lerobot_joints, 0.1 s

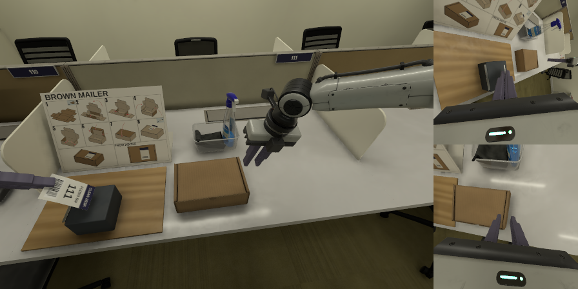R joints 104 40 -120 99 93 -53 58, 525 -169 911, 21 17 -96, 1 -98 -17, 27. L joints 71 75 -86 72 141 -68 -14, 498 387 937, 25 -71 -65, 1 -67 74, 0. Torso joints 394. Base. Camera 151 -11 1366, 71 -9 -70, -13 -99 0
{"right_j1.pos": 104.1, "right_j2.pos": 40.3, "right_j3.pos": -120.0, "right_j4.pos": 99.2, "right_j5.pos": 92.8, "right_j6.pos": -53.0, "right_j7.pos": 57.6, "right_grip.pos": 21, "left_j1.pos": 70.6, "left_j2.pos": 74.7, "left_j3.pos": -85.8, "left_j4.pos": 71.5, "left_j5.pos": 141.4, "left_j6.pos": -68.0, "left_j7.pos": -14.1, "left_grip.pos": 0, "t1.pos": 394.2, "forward.pos": 0.0, "left.pos": 0.0, "turn_left.pos": 0.0}

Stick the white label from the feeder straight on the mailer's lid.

{"right_j1.pos": 104.1, "right_j2.pos": 40.3, "right_j3.pos": -120.0, "right_j4.pos": 99.2, "right_j5.pos": 92.8, "right_j6.pos": -53.0, "right_j7.pos": 57.6, "right_grip.pos": 21, "left_j1.pos": 70.4, "left_j2.pos": 74.6, "left_j3.pos": -85.7, "left_j4.pos": 71.3, "left_j5.pos": 141.6, "left_j6.pos": -68.1, "left_j7.pos": -14.3, "left_grip.pos": 0, "t1.pos": 394.2, "forward.pos": 0.0, "left.pos": 0.0, "turn_left.pos": 0.0}
